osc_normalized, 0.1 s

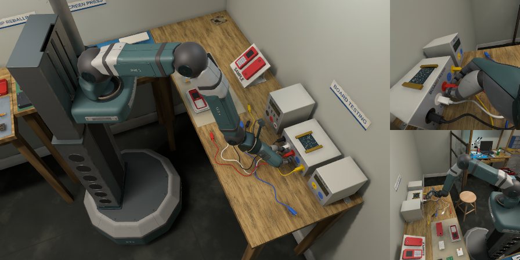R 726 -161 848, 76 38 -52, 38 -92 -12, 6, tips 17 33 124, 15 62 126, 7 45 62. Base. Camera 394 -763 1908, -1 56 -83, 100 -1 -2

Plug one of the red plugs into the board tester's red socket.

[-0.013, -0.004, -0.003, 0.004, 0.005, -0.008, 0.88, 0.000, 0.000, 0.000, 0.000, 0.000, 0.000, 0.000, -0.003, 0.010, 0.000, 0.000, 0.000]
